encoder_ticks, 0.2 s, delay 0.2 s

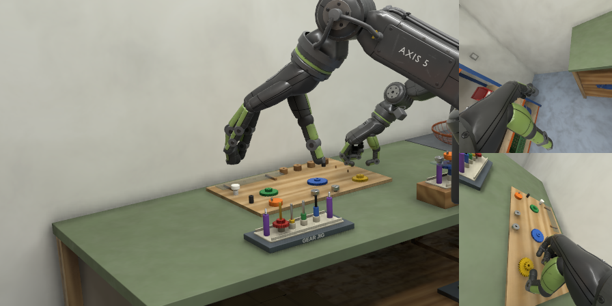R joints 93 96 -115 86 124 -37 -52, 388 -552 896, 4 1 -100, 93 36 4, 17, tips 17 24 106, 17 69 108, 6 44 74, -10 40 66, -21 39 59. L joints 61 112 -28 110 108 -81 9, 311 474 1225, 0 0 -100, -100 0 0, 96, tips 15 12 123, 21 -106 124, 4 -106 125, -13 -107 122, -28 -104 102. Torso joints 449. Base. Camera 6 1472 1517, 34 -90 -26, -94 -34 -6
3106,3139,736,3023,3457,1624,1452,17,17,24,106,17,69,108,6,44,74,-10,40,66,-21,39,59,2745,3320,1730,3303,3277,1121,2154,96,15,12,123,21,-106,124,4,-106,125,-13,-107,122,-28,-104,102,449,0,0,2048

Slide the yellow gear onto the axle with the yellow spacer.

3094,3121,707,3006,3513,1654,1404,17,16,24,106,17,69,107,6,43,73,-10,40,66,-21,39,59,2745,3320,1730,3303,3277,1121,2154,96,15,12,123,21,-106,124,4,-106,125,-13,-107,122,-28,-104,102,449,0,0,2048
